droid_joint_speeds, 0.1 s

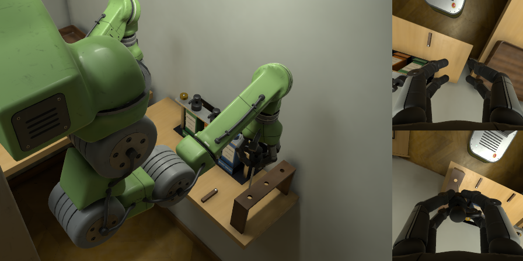R joints 4 -22 88 50 114 155 -5, 477 -223 270, 0 0 -100, -42 91 0, 9, tips 20 -11 145, 18 14 145, -18 13 145, -18 -12 146. L joints 13 -19 66 71 105 164 21, 453 280 229, 0 0 -100, -31 95 0, 36, tips 19 26 146, 18 -25 147, -18 -25 147, -18 25 146. Torso joints 847. Base. Camera -161 -617 1089, 51 49 -71, 73 -69 5

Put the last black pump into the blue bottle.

[-0.42, 0.74, -0.04, -0.74, 0.09, -0.10, -0.70, 1.00, 0.000, 0.000, 0.000, 0.000, 0.000, 0.000, 0.000, 0.000, 0.000, 0.000, 0.000, 0.000, 0.00, 0.00, 0.00, 0.00, 0.00, 0.00, 0.00, 0.72, 0.000, 0.000, 0.000, 0.000, 0.000, 0.000, 0.000, 0.000, 0.000, 0.000, 0.000, 0.000, 0.000, 0.000, 0.000, 0.00]
